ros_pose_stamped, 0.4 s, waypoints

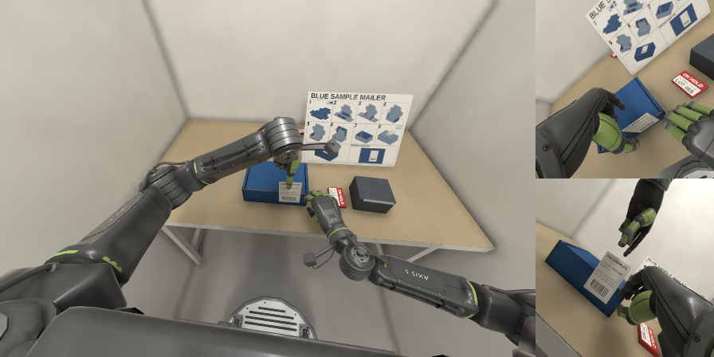R 440 -90 76, 64 25 -73, 68 27 68, 16, tips 15 32 124, 21 62 125, 4 62 125, -12 63 122, -28 65 109. L 480 -18 167, -9 -5 -99, -100 4 9, 41, tips 15 -8 125, 15 -84 125, 6 -44 74, -10 -40 66, -21 -39 60. Base. Head 7 49. Camera 100 7 584, 65 8 -75, 12 -99 0
right_pose: {position: {x: 0.4397, y: -0.0899, z: 0.0756}, orientation: {x: 0.524, y: 0.768, z: 0.303, w: 0.207}}
right_gripper: {position: 0.0157}
right_thumb: {thumb_x: 0.0147, thumb_y: 0.0316, thumb_z: 0.1239}
right_index: {index_x: 0.0207, index_y: 0.0623, index_z: 0.1249}
right_middle: {middle_x: 0.0042, middle_y: 0.0624, middle_z: 0.1254}
right_ring: {ring_x: -0.0124, ring_y: 0.0628, ring_z: 0.1215}
right_little: {little_x: -0.0277, little_y: 0.0649, little_z: 0.1088}
left_pose: {position: {x: 0.4802, y: -0.0179, z: 0.1675}, orientation: {x: 0.692, y: -0.720, z: -0.014, w: 0.049}}
left_gripper: {position: 0.0412}
left_thumb: {thumb_x: 0.0151, thumb_y: -0.0078, thumb_z: 0.1246}
left_index: {index_x: 0.0149, index_y: -0.0844, index_z: 0.1252}
left_middle: {middle_x: 0.0064, middle_y: -0.0438, middle_z: 0.0741}
left_ring: {ring_x: -0.0103, ring_y: -0.0398, ring_z: 0.0661}
left_little: {little_x: -0.0212, little_y: -0.0390, little_z: 0.0600}
base: {forward: 0.0000, left: 0.0000, turn_left: 0.000}
head: {pan: 0.117, tilt: 0.850}

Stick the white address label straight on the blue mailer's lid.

right_pose: {position: {x: 0.4804, y: -0.1171, z: 0.1061}, orientation: {x: 0.436, y: 0.853, z: 0.254, w: 0.133}}
right_gripper: {position: 0.0159}
right_thumb: {thumb_x: 0.0146, thumb_y: 0.0309, thumb_z: 0.1244}
right_index: {index_x: 0.0207, index_y: 0.0625, index_z: 0.1250}
right_middle: {middle_x: 0.0041, middle_y: 0.0641, middle_z: 0.1260}
right_ring: {ring_x: -0.0124, ring_y: 0.0629, ring_z: 0.1216}
right_little: {little_x: -0.0276, little_y: 0.0649, little_z: 0.1088}
left_pose: {position: {x: 0.4804, y: -0.0178, z: 0.1676}, orientation: {x: 0.692, y: -0.721, z: -0.012, w: 0.047}}
left_gripper: {position: 0.0199}
left_thumb: {thumb_x: 0.0150, thumb_y: -0.0239, thumb_z: 0.1248}
left_index: {index_x: 0.0149, index_y: -0.0723, index_z: 0.1254}
left_middle: {middle_x: 0.0065, middle_y: -0.0433, middle_z: 0.0749}
left_ring: {ring_x: -0.0104, ring_y: -0.0399, ring_z: 0.0657}
left_little: {little_x: -0.0209, little_y: -0.0390, little_z: 0.0601}
base: {forward: 0.0000, left: 0.0006, turn_left: 0.000}
head: {pan: 0.120, tilt: 0.849}
